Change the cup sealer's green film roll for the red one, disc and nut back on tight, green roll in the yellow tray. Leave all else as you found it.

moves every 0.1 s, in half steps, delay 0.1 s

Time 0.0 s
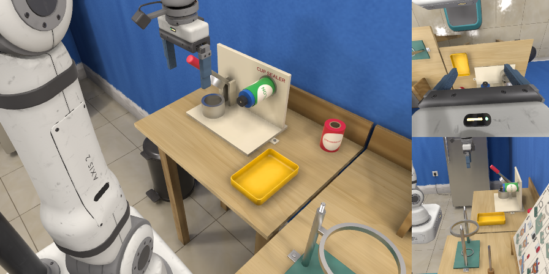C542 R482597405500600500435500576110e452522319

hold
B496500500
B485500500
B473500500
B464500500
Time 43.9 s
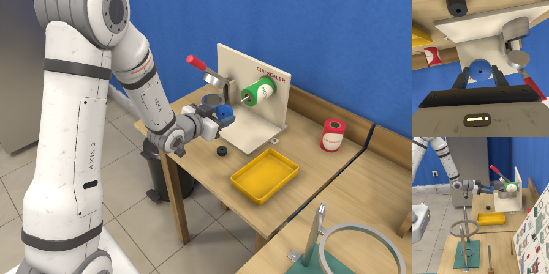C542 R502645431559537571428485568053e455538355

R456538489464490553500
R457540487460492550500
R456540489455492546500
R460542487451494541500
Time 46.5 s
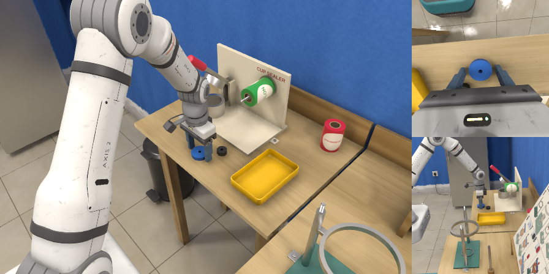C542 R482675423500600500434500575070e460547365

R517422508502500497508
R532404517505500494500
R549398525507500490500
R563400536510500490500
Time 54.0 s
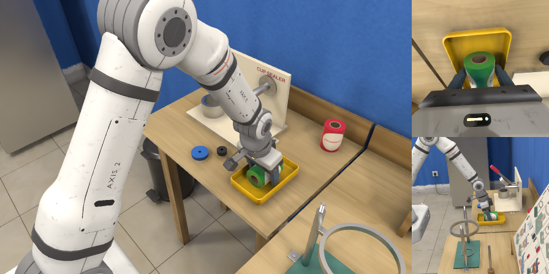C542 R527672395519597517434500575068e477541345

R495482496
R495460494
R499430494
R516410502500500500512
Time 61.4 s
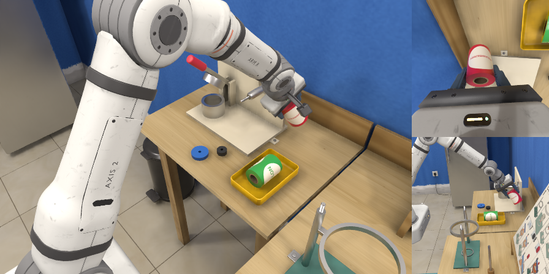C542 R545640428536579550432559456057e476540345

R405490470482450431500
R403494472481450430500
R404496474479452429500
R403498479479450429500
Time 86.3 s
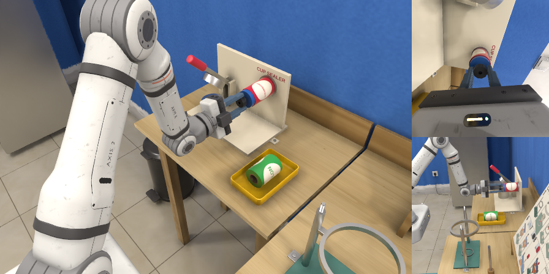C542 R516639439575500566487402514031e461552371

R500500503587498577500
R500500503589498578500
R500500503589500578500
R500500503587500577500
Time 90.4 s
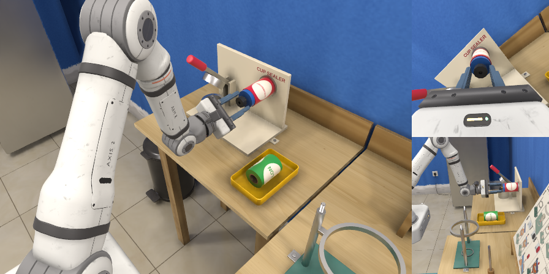C542 R516639439575500566556553436042e461552370

hold
R500500500497500498500
hold
R500498500502500501460
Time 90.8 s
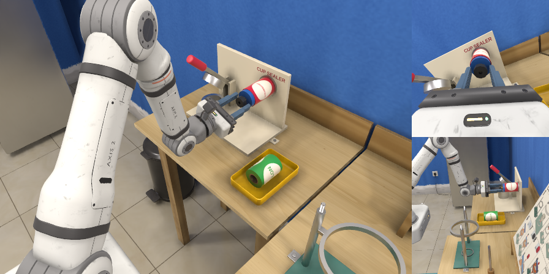C542 R516639439575500566562534429042e461552371

R500500500505500504500
R500500500512500511500
R500500500539500535500
R500500500568500559500
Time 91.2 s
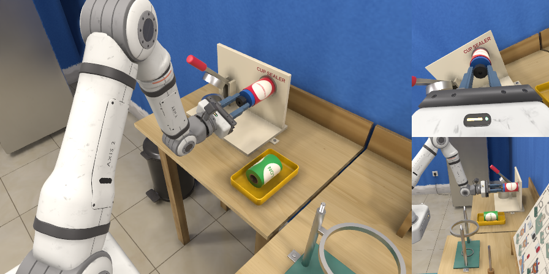C542 R516639439575500566558549435031e461552371

R500500500583500573500
R500500500586500576500
R500500500587500577500
R500500500587500577500
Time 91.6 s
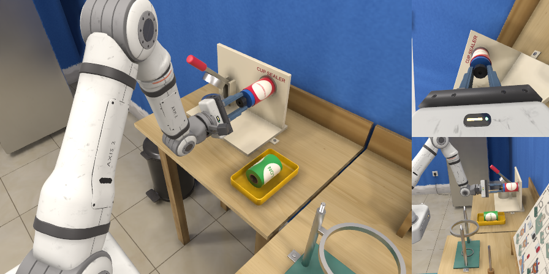C542 R516639439575500566523594474031e461552371

R500500500587500577500
R500500500587500577500
R500500500587500577500
R500500500587500577500
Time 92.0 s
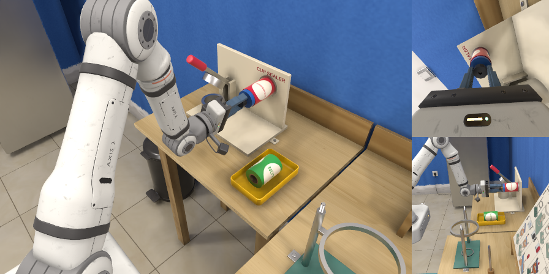C542 R516639439575500566470589534031e461552371

R500500500587498577500
R500500500587498577500
R500500500587500577500
R500500500586498576500
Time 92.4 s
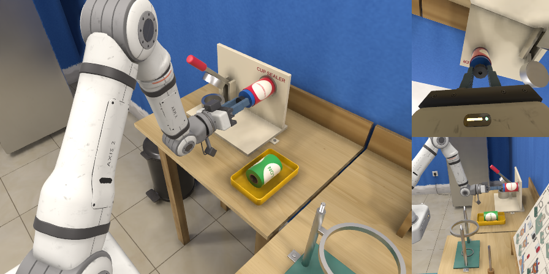C542 R516639439575500566435516574031e461552371

R500500500586498576500
R500500500587500577500
R500500500587500577500
R500500500587498577500
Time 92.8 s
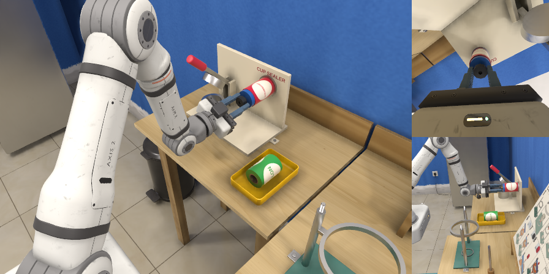C542 R516639439575500566448439560031e461552371

R500500500587498577500
R500500500587500577500
R500500500587500577500
R500500500587498577500
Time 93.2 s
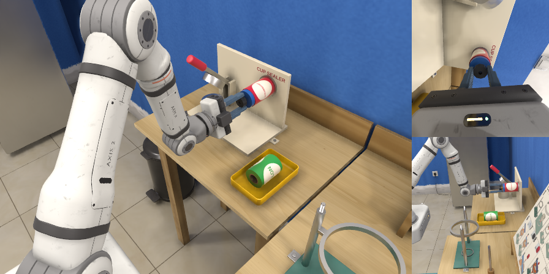C542 R516639439575500566488402514031e461552371

R500500500587500577500
R500500500587500577500
R500500500587500577500
R500500500587500577500
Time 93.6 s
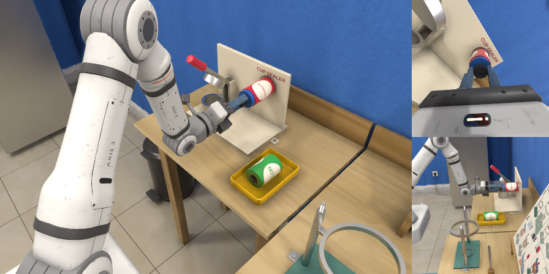C542 R516639439575500566540420455031e461552370

R500500500587500577500
R500500500581500572500
R500500500553500546500
hold
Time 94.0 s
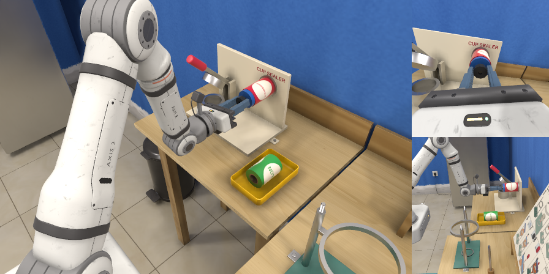C542 R516639439575500566565485426031e461552370

hold
R500500500500500500500
R500500500500500500510
R500500500497500498500
R500500500487500490500
R500500500461500465500
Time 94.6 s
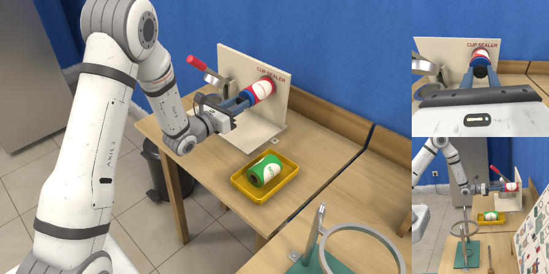C542 R516639439575500566566489425033e461552371

R500498500432500441500
R500498500416500426500
R500498500413500423500
R500500500413500423500
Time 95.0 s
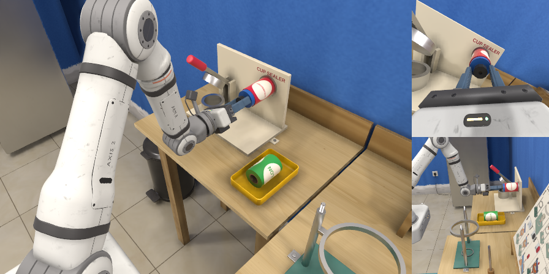C542 R516639439575500566552439440041e461552370

R500500500413500423500
R500500500413500423500
R500500500414500424500
R500500500414500424500
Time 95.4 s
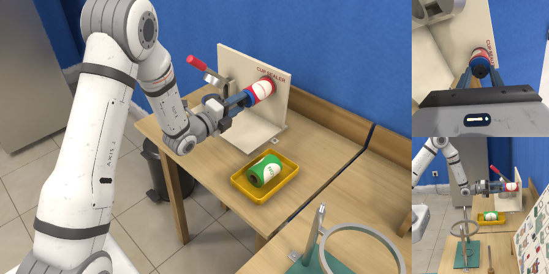C542 R516639439575500566505400494041e461552371

R498500499411500425500
R498500499411500425500
R500498500413500423500
R500500500413500423500
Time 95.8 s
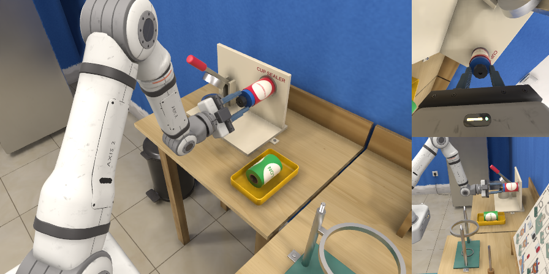C542 R516639439575500566456426551041e461552370

R500500500413500423500
R500500500413500423500
R500498500413500423500
R500500500414500424500
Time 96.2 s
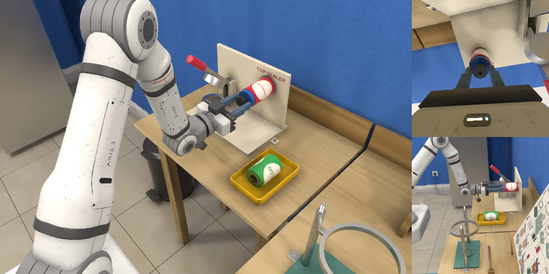C542 R516639439575500566434511575041e461552371

R500500500414500424500
R500500500413500423500
R500498500413500423500
R498498499413500423500
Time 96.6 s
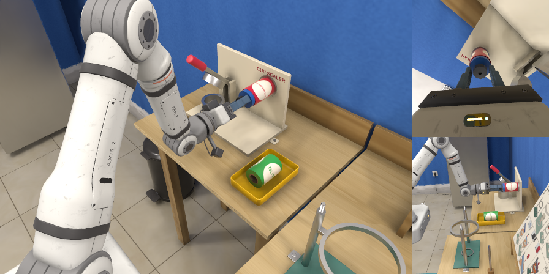C542 R516639439575500566455574551041e461552371

R500500500413500423500
R500500500413500423500
R500500500413500423500
R500500500414500424500
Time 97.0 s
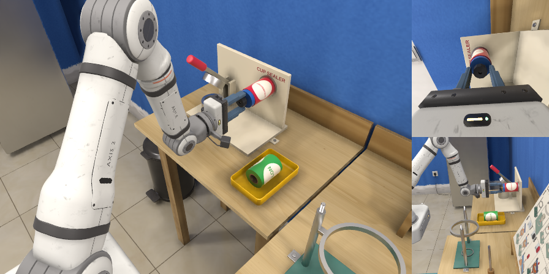C542 R516639439575500566506600493041e461552370

R500500500414500424500
R500500500413500423500
R498498499419500428500
R500498500448500453500
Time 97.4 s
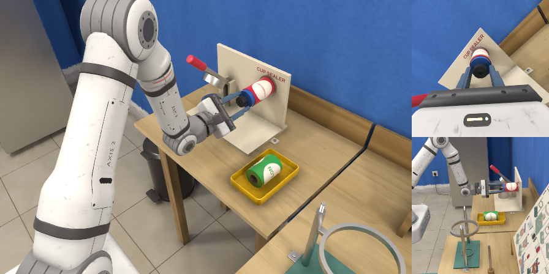C542 R516639439575500566552561440041e461552370

R500500500479500481500
hold
hold
R500498500505500504460
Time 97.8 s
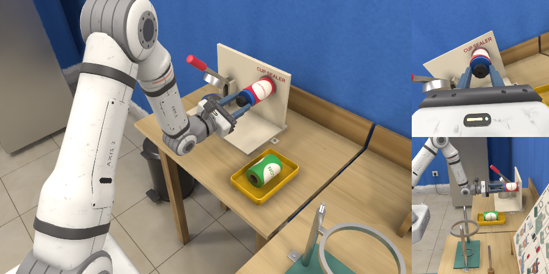C542 R516639439575500566562533429041e461552371

R500498500513500510500
R500498500540500533500
R500500500568500559500
R500500500584500574500
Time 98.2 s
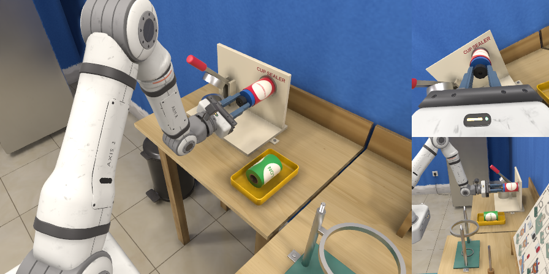C542 R517639439575500566558548434031e461552371

R500500500587500577500
R500500500587500577500
R500500500587500577500
R500500500587500577500
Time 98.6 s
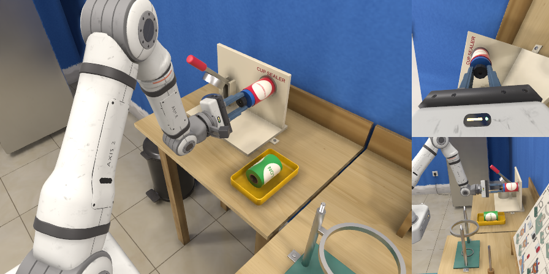C542 R517639439575500566517597481030e461552370

R500500500587500577500
R500500500587500577500
R500500500587500577500
R500500500587500577500
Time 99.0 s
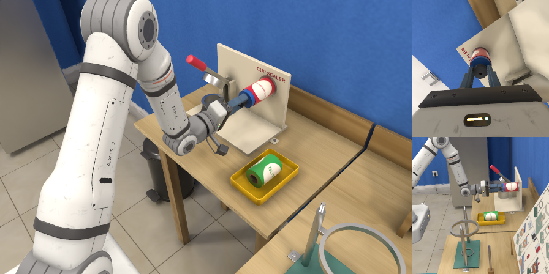C542 R517639439575500566464584541030e461552371

R500500500587500577500
R500500500587500577500
R500500500587500577500
R500500500587500577500
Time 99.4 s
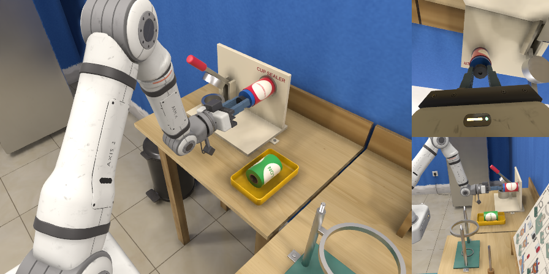C542 R517639439575500566435517574030e461552371

R500500500587500577500
R500500500587500577500
R500500500587500577500
R500500500587500577500
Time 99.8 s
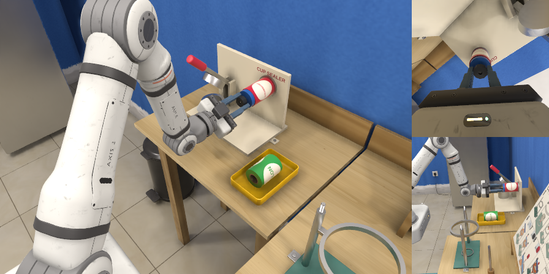C542 R517639439575500566448438559030e461552371

R500500500587500577500
R500500500587500577500
R500500500586500576500
R500500500586500576500
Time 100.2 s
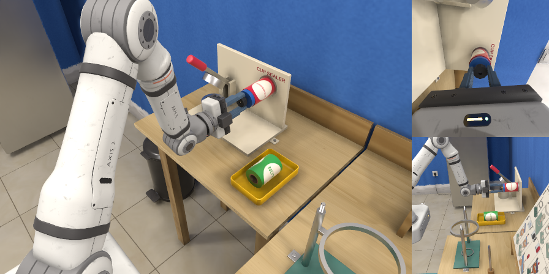C542 R517639439575500566502400498030e461552371

R500500500587500577500
R500500500587500577500
R500500500587500577500
R500500500587500577500
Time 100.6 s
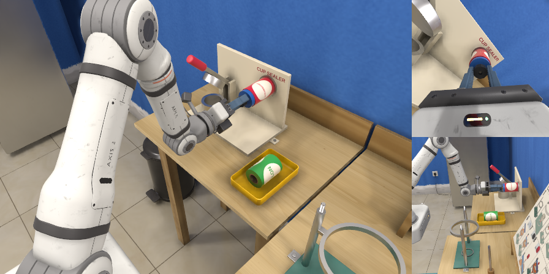C542 R517639439575500566545427449030e461552371

R500500500581500572500
R500500500553500546500
R500500500521500519500
hold
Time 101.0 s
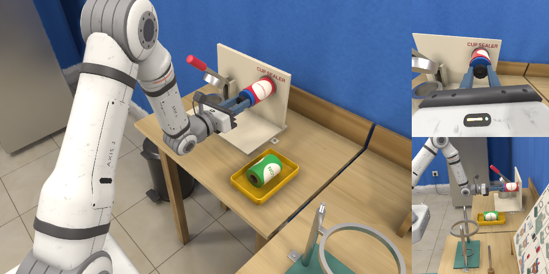C542 R517639439575500566565488425030e461552371

hold
R500500500497500498511
R500500500488500489500
R500500500461500465500
R500500500432500441500
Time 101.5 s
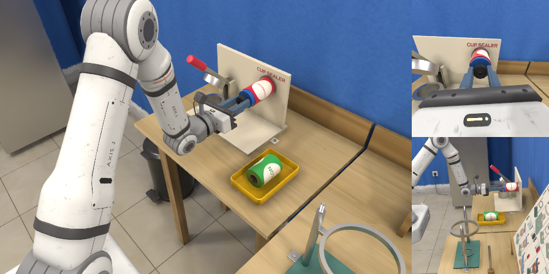C542 R517639439575500566565482426038e461552371

R500498500415500427500
R500498500413500423500
R500500500413500423500
R500500500413500423500
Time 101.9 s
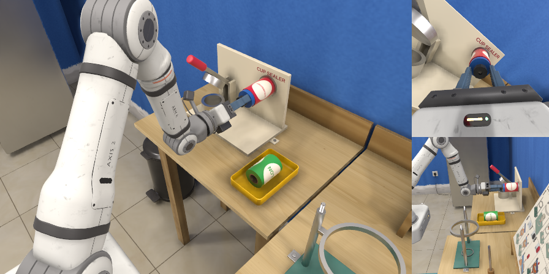C542 R517639439575500566543424451041e461552371

R500500500413500423500
R498498499414500424500
R500500500413500426500
R500500500411500425500
